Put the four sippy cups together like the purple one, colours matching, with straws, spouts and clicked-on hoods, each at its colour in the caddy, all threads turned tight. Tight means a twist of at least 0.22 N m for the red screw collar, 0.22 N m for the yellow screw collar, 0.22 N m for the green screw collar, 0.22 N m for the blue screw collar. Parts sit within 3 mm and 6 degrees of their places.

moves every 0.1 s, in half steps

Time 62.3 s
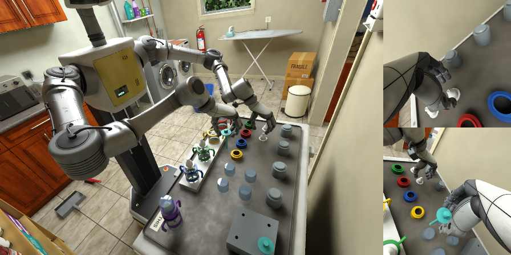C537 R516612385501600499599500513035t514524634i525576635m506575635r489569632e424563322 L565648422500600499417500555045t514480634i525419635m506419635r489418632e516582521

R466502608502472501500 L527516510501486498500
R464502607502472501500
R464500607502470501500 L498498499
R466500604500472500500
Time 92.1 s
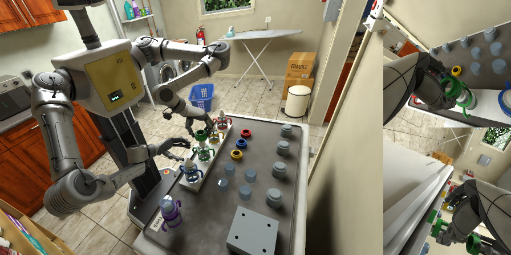C537 R467653402592529472529500596077t511504633i525598636m507598635r489598631e401595317 L490621394500600500400500491046t514479634i525416635m506417636r488422632e520560458

R502498501 L499500502t501473493i498517497m500509497
R514498497 L498508503t503463488i498523495m500512496e500496500
R531498491 L497516505499500502500t503462487i498524494m500513496e500494500
R551498487 L500520504t503462487i497525494r500501500e502490501
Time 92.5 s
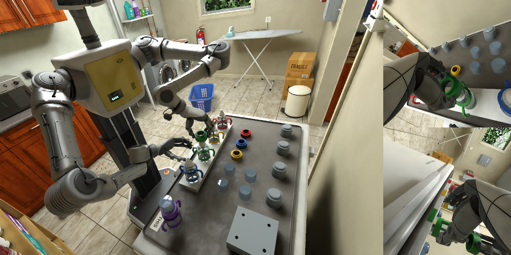C537 R470653401592529472529500596077t511504633i525598636m507598635r489598631e403594317 L490622394500600500400500491045t514478634i526416635m506417635r488422632e521559458

R564498483t500503500m500498500r500498500 L500524504t503462487m500514496e501490498
R570498482t501507501i500496500m500495500r500494500 L500526504t503462487e499494494
R567496483t502510501i500493500m500492500r500491500 L497524501t503462487e496498491
R552496485t502511500i500490500m500490500r500490500 L497518501t503462487e498492492
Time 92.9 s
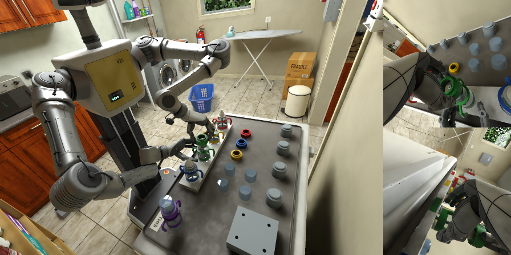C537 R484653397592529472529500596067t512511634i525594636m507593635r489593631e409590318 L490628395499600500400499491045t514478634i525416635m506417635r488423632e520558457

R538496488t502509500i500490500m500489500r500490500 L497514501t503462487e498488492
R518498494t501508500i500489500m500495500r500495500 L499508502t503462487e499490494
R504498500t500497500i500495500m500501500r500501500 L499504502t503462487e498500496
Rt500507499i500497499m500498499r500499500 Lt503462487
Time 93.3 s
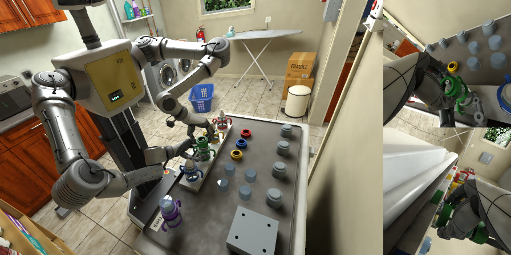C537 R489653395592529472529500596054t513515634i525585636m507586635r489586631e411588318 L490631395499600500400499491045t514478634i525416635m506417635r488423632e520556456

Rt502523496i499489498m500493499r500497500 Lt503462487
Rt503537490i499481496m500489497r500495500 L499498502t503462487
Rt504539489i498479496m500488498r500494499 Lt502462487
Rt504540488i498476495m500486497 Lt502462487
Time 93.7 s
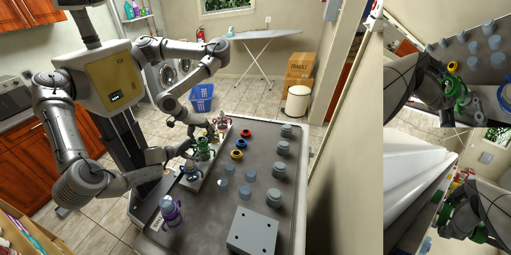C537 R489653395592529472529500596050t513518634i525585635m507585635r489585631e411588318 L490631395499600500400499491045t514478634i525416635m506417635r488423632e520557456

Rt504539488 Lt502462487
Rt504539488 Lt502462487
Rt504540488 Lt502462487
Rt504539488 Lt502462487
R501500503t504539488 Lt502462487
Rt504538488i498478495 Lt502462487
Rt503538489m499487497 Lt502462487
Rt503537489i499479496 Lt502462487
Rt503537489 Lt502462487
